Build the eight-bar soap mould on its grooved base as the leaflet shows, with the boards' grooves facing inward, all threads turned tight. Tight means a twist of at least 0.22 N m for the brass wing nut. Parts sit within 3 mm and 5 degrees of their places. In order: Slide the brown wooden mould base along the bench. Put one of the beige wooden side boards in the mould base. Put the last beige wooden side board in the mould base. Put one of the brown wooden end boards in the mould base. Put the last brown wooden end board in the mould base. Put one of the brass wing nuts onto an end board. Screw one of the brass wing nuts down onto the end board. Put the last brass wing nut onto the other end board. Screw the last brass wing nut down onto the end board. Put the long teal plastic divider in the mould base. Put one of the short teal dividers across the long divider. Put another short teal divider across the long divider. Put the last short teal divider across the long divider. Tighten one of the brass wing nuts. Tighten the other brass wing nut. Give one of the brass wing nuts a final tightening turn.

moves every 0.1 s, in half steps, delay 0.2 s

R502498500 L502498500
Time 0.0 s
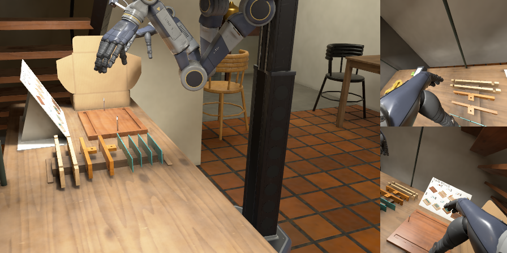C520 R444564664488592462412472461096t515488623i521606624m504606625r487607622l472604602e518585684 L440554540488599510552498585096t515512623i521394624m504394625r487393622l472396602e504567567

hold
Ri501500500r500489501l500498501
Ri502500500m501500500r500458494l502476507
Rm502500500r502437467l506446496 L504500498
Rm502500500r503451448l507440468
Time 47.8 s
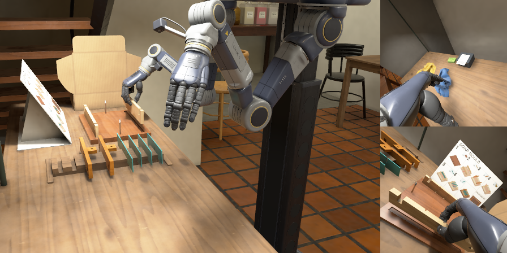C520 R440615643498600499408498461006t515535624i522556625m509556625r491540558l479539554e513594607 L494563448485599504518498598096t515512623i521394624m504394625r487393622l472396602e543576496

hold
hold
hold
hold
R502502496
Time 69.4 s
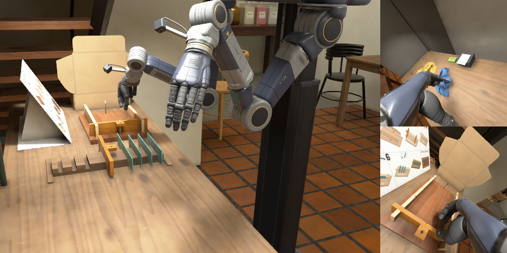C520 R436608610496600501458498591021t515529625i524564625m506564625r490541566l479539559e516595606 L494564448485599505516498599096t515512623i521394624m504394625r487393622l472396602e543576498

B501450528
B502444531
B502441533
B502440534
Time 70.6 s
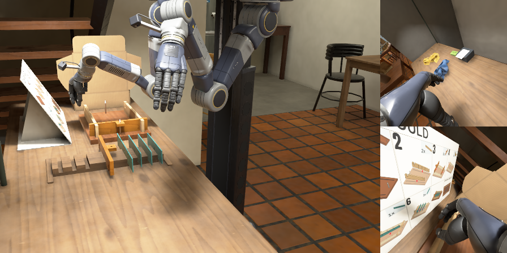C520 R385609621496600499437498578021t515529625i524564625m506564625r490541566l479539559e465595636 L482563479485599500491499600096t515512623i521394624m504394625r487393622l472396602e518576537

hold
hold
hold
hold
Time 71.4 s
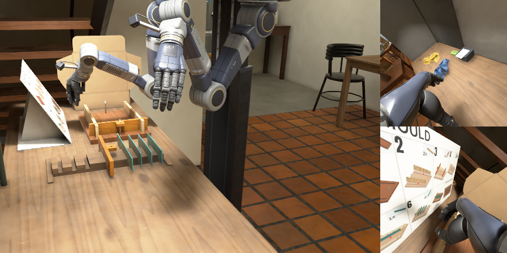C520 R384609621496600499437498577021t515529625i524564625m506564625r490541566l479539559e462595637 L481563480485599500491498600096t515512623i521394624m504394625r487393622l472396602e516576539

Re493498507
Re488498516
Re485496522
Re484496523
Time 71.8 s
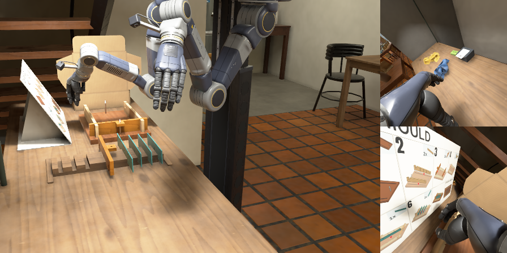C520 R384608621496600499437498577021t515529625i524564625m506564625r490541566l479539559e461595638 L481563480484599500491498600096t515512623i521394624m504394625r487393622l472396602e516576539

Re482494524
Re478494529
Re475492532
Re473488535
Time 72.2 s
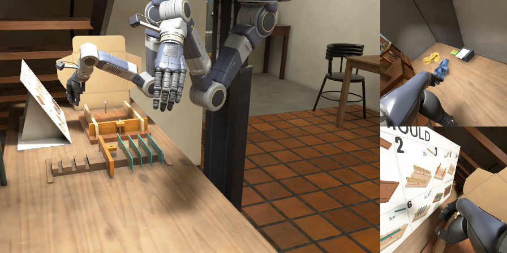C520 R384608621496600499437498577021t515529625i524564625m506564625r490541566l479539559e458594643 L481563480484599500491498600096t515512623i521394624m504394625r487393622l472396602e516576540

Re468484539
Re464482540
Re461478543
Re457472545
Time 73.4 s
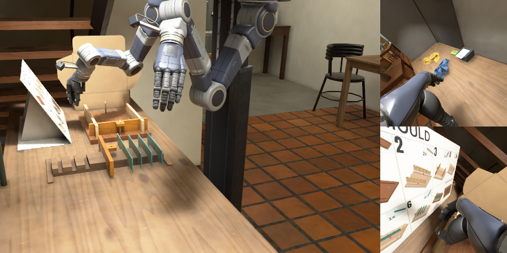C520 R384609621496600499437498577021t515529625i524564625m506564625r490541566l479539559e435577669 L481563480484599500491498600096t515512623i521394624m504394625r487393622l472396602e516576539

R507496496500492503500e461448518
R512496487503480506500e476466513
R518496478506470511500e487478507
R522494471506462514500e490480507
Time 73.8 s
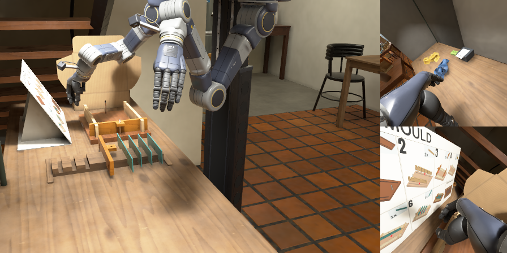C520 R384608620494600500433496574021t515529625i524564625m506564625r490541566l479539559e425565675 L481563480485599500491498600096t515512623i521394624m504394625r487393622l472396602e516576540

R525492468506454517500e489476509
R527494465508448518500e485472510
R526496464509446520500e480466509
R527496463508446518500e479462505
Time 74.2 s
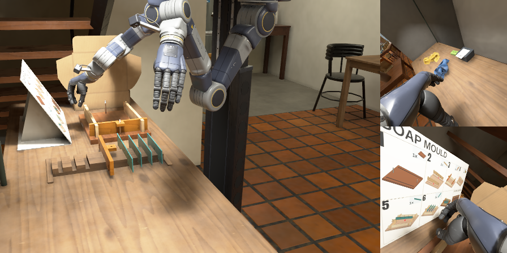C520 R388607614483599502415484550021t515529625i524564625m506564625r490541566l479539559e423560677 L481563480484599500491498600096t515512623i521394624m504394625r487393622l472396602e516576540

R529496464508446518500e476458505
R529496464508446518500
R529498464507446515500e485466505
R526498464507446515500
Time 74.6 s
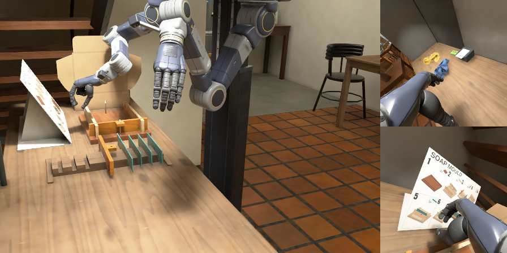C520 R393607605469595498405469510021t515529625i524564625m506564625r490541566l479539559e418551678 L481563480485599500491498600096t515512623i521394624m504394625r487393622l472396602e516576540

R525498465507444515500
R526500467507444515500
R526500467509444514500
R526500464507444513500e500470514
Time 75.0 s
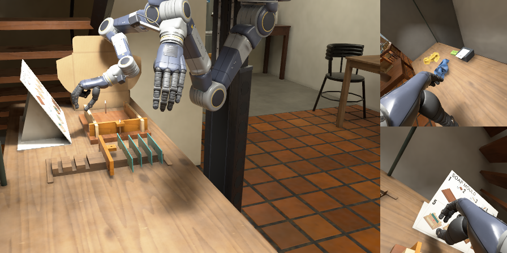C520 R398606597461591489414459469021t515529625i524564625m506564625r490541566l479539559e414543678 L481563480485599500491498600096t515512623i521394624m504394625r487393622l472396602e516576540

R525500465507446513500e524492536
R523500467509446511500e521488531
R525500465509444511500e502472510
R523502464509444511500e484460493
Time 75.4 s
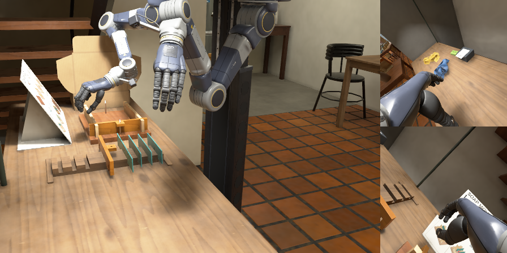C520 R403607589459588478439455435021t515529625i524564625m506564625r490541566l479539559e414537681 L481563480485599500491498600096t515512623i521394624m504394625r487393622l472396602e516576539

R522502463509444511500e475456479
R522502463509444511500e481466482
R523502464510444510500e493484490
R523502464510444510500e493490493
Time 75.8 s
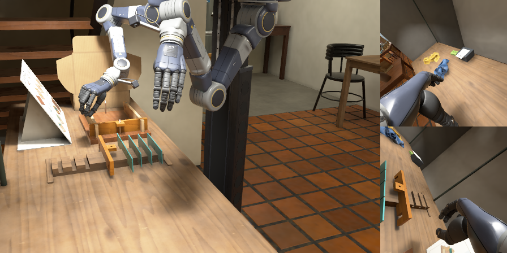C520 R408608580463587468476457413021t515529625i524564625m506564625r490541566l479539559e412529680 L481563480485599500491498600096t515512623i521394624m504394625r487393622l472396602e516576539

R523502464512444508500e494502492
R523502461512444508500
R522504463513448507500e536594523
R519506468513452507500e536606509
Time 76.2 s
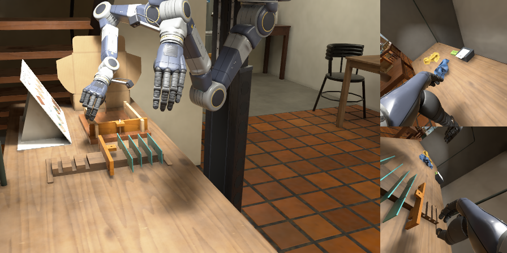C520 R413609572472588461518465408021t515529625i524564625m506564625r490541566l479539559e410526678 L481563480485599500491498600096t515512623i521394624m504394625r487393622l472396602e516576540

R519504468513450507500
R525504465513446507500
R526506461514444505500
R524508460514444505500
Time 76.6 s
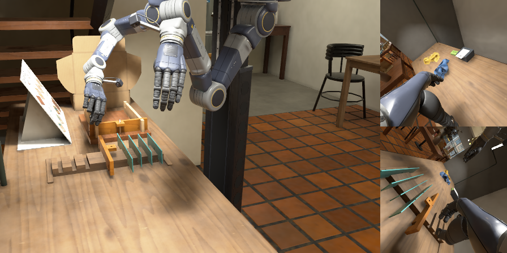C520 R417610564482590462554476419021t515529625i524564625m506564625r490541566l479539559e414544678 L481563480484599500491498600096t515512623i521394624m504394625r487393622l472396602e516576540

R524508460516444507500
R525508463517446508500
R523508461519446507500
R524508460517446505500
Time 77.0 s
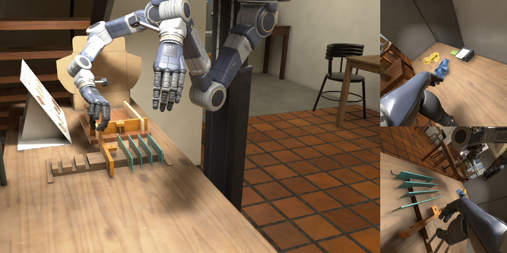C520 R422612555493594467584488447021t515529625i524564625m506564625r490541566l479539559e405545660 L481563480485599500491498600096t515512623i521394624m504394625r487393622l472396602e516576539

R524510460517446505500
R523510461519446507500
R524510460520446508500
R524512460521446507500
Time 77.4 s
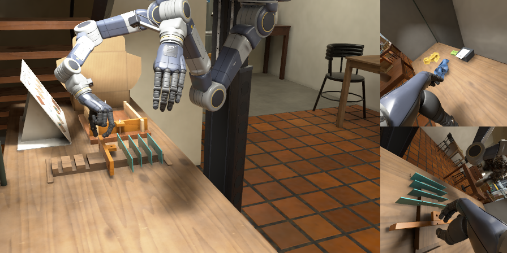C520 R427615547500598479599496484021t515529625i524564625m506564625r490541566l479539559e400542635 L481563480485599500491498600096t515512623i521394624m504394625r487393622l472396602e516576540

R525512463520452505500
R520510470514460505500
R515508478511468505500
R512504484510476504500
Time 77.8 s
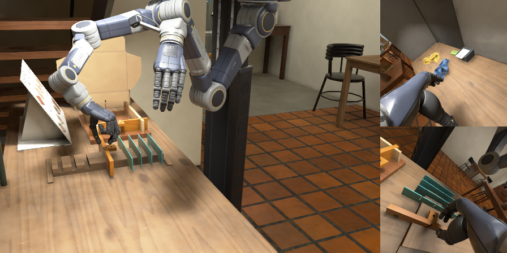C520 R432618539502600494598500522021t515529625i524564625m506564625r490541566l479539559e405540606 L481563479485599500491498600096t515512623i521394624m504394625r487393622l472396602e516576540

R510502490506484503500
hold
hold
hold
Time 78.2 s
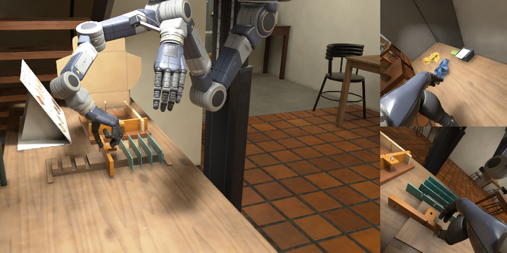C520 R434619536500600500593500538021t515529625i524564625m506564625r490541566l479539559e413540593 L482563480484599500491498600096t515512623i521394624m504394625r487393622l472396602e516576540

hold
R500506503
R500516503
R500522503
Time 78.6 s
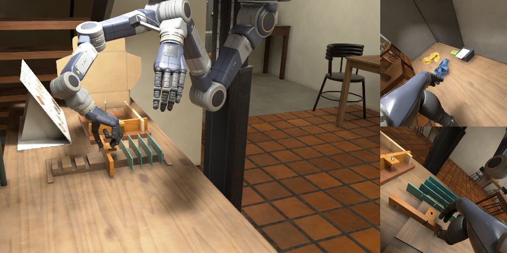C520 R434619536500600500593500538021t515529625i524564625m506564625r490541566l479539559e413540593 L481563480484599500491498600096t515512623i521394624m504394625r487393622l472396602e516576540

R500522503
R500522503
R501520501
R501516501
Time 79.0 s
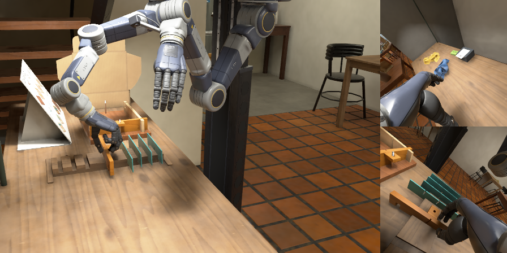C520 R433624536500600500593500537021t515529625i524564625m506564625r490541566l479539559e414542592 L481563480484599500491498600096t515512623i521394624m504394625r487393622l472396602e516576540

R501510501
hold
hold
hold
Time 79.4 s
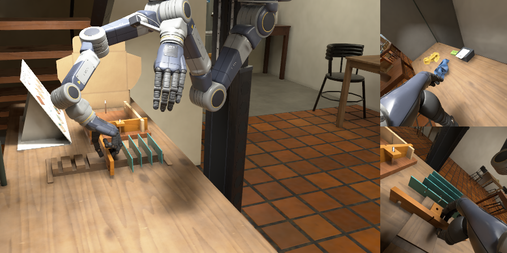C520 R434627536500600500593500537021t515529625i524564625m506564625r490541566l479539559e416544591 L481563479484599500491498600096t515512623i521394624m504394625r487393622l472396602e516576540

hold
hold
R502498504
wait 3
Rt500506500i500495500m500495500
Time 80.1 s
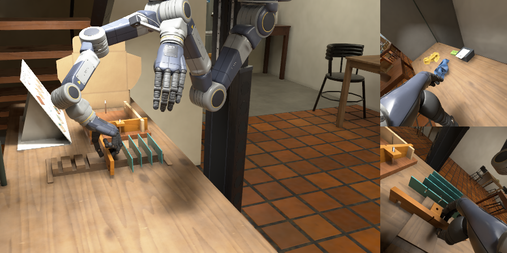C520 R433627536500600500593500537021t515529625i524564625m506564625r490541566l479539559e416544591 L481563480484599500491498600096t515512623i521394624m504394625r487393622l472396602e516576540

hold
Rt500506500i500495500m500495500
Rt500506500i500494500m500495500
Rt500501500i500494500m501500500
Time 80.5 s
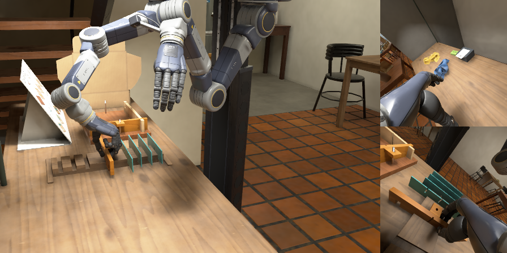C520 R433627536500600500593500537011t515534625i524560626m506560625r490541566l479539559e416544591 L481563480484599500491498600096t515512623i521394624m504394625r487393622l472396602e516576540

Rt500507498i499497499m500497499
Rt502520492i498492496m500492496r500500498l500500498
Rt503531485i497487493m499487493r500500497l501500497
Rt504532484i497484493m499485492r500500497
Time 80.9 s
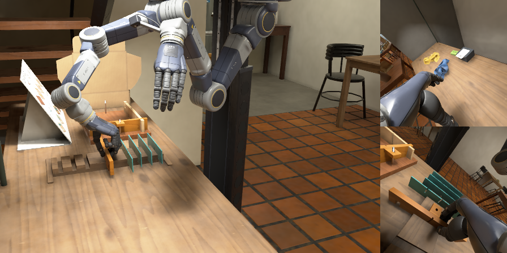C520 R434627536500600500593500537009t515535625i524558626m506558625r490541566l479539559e416544591 L481563480484599500491498600096t515512623i521394624m504394625r487393622l472396602e516576540

Rt503524490i498487495m499489494r500500497l501501497
Rt502521492i498488496m499489495r500500497
Rr500500497l500500498
Rr500500497l500500498
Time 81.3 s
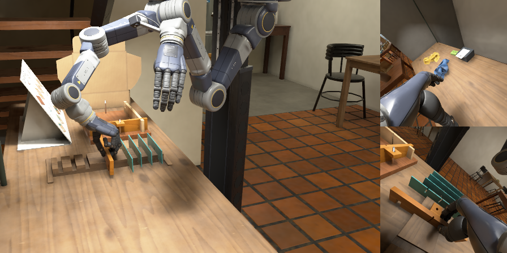C520 R433627536500600500593500537006t515537624i523558625m507558625r490541562l479540556e416544591 L481563480484599500491498600096t515512623i521394624m504394625r487393622l472396602e516576540

Rm499490495l502497501
hold
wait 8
R501474501
R500448500500502500500
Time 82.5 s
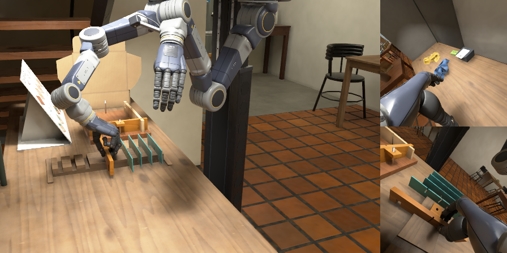C520 R433627536500600500593500537007t515537624i523558626m506558625r490540559l480537555e416544591 L481563480484599500491498600096t515512623i521394624m504394625r487393622l472396602e516576540

R496424493500506500500
R490412479497512500500
R477424445492528500500
R464444416487542502500
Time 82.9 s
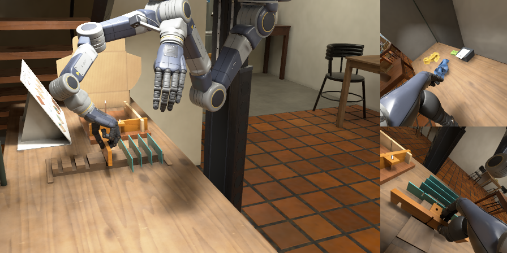C520 R433618535500600500593500536007t515536624i523558626m506558625r490540559l480537555e412539593 L481563480484599500491498600096t515512623i521394624m504394625r487393622l472396602e516576540

R461460410486550498500
R466468420483554492500
R473476438483554486500
R481480457483554481500
